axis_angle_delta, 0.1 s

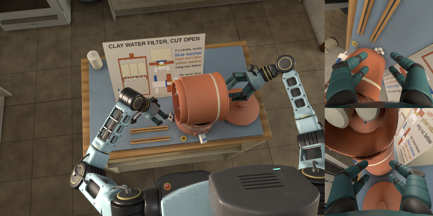R 473 -172 1007, -16 82 -54, 97 2 -26, 44, tips 18 -30 131, 19 30 131, -19 30 131, -19 -31 131. L 430 133 939, -1 -43 -90, 85 47 -24, 48, tips 19 32 131, 19 -32 131, -19 -32 131, -19 32 131. Base. Camera 116 150 1941, 32 -3 -95, -11 -99 0

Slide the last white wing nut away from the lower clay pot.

right position: 1.6 -0.6 -1.8; rotation: -0.24 -0.84 0.49 26.1; gripper: 4.4; index: 0.0 0.0 0.0; middle: 0.0 -0.1 0.0; ring: 0.0 0.0 0.0
left position: 0.6 -0.1 -3.3; rotation: 0.49 -0.31 -0.82 24.5; gripper: 4.8; thumb: 0.0 0.0 0.0; index: 0.0 0.0 0.0; middle: 0.0 0.0 0.0; ring: 0.0 0.1 0.0
base: 0.0 0.0 0.0
